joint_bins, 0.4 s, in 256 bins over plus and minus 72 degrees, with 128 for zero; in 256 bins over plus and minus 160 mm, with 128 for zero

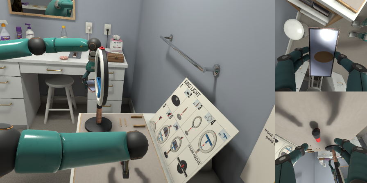R joints 116 95 -102 76 -28 62 9, 585 -389 840, 24 62 -75, -92 40 3, 69, tips 0 -43 145, 12 43 146, -12 42 146. L joints 118 42 -66 52 -93 98 -141, 674 146 858, 0 -1 -100, -100 -5 0, 64, tips 0 44 146, 12 -37 147, -12 -38 146. Torso joints 330. Base. Camera 284 -869 1372, 51 74 -44, 85 -52 12

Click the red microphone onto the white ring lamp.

118 124 130 116 139 132 110 138 128 128 128 128 128 128 128 128 128 128 128 128 128 128 128 128 99 128 128 128 128 128 128 128 128 128 128 128 128 128
